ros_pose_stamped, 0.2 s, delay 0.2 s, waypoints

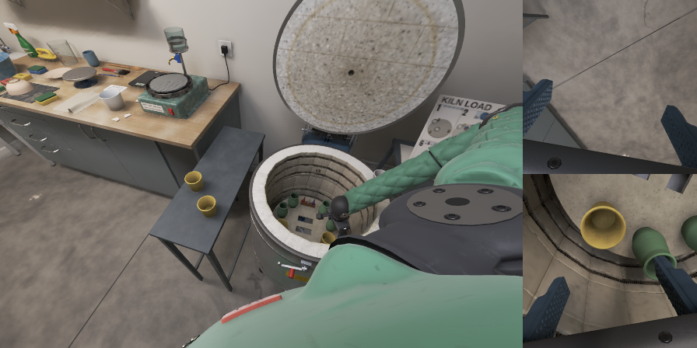R 318 -567 348, -4 -16 -99, 96 -26 0, 86. L 591 692 1053, 0 0 -100, 0 100 0, 110. Base. Head -30 50. Camera 124 -38 1267, 55 -32 -77, -50 -87 0
right_pose: {position: {x: 0.3177, y: -0.5673, z: 0.3480}, orientation: {x: 0.792, y: 0.604, z: -0.066, w: 0.051}}
right_gripper: {position: 0.0859}
left_pose: {position: {x: 0.5914, y: 0.6924, z: 1.0529}, orientation: {x: 0.000, y: -1.000, z: 0.000, w: 0.001}}
left_gripper: {position: 0.1100}
base: {forward: 0.0000, left: 0.0000, turn_left: 0.000}
head: {pan: -0.524, tilt: 0.873}

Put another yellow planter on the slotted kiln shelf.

right_pose: {position: {x: 0.3447, y: -0.5731, z: 0.4523}, orientation: {x: 0.788, y: 0.610, z: -0.069, w: 0.054}}
left_pose: {position: {x: 0.5922, y: 0.6930, z: 1.0522}, orientation: {x: 0.000, y: -1.000, z: 0.000, w: 0.001}}
